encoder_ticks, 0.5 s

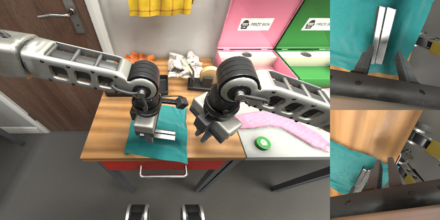R joints 56 39 -67 130 -110 101 138, 316 -106 874, 2 8 -100, -83 -55 -6, 13. L joints 89 23 -106 114 -97 76 -7, 343 42 845, 0 0 -100, -99 15 0, 44. Torso joints 382. Base. Head 0 52. Camera 115 0 1248, 62 0 -79, 0 -100 0
2690,2494,1287,3524,791,3202,3624,13,3065,2311,846,3344,944,2909,1969,44,382,0,0,2048,2048,2640

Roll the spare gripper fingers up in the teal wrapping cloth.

2676,2347,1231,3467,728,3264,3926,13,3080,2441,823,3484,911,2909,1982,44,381,0,0,2048,2048,2640
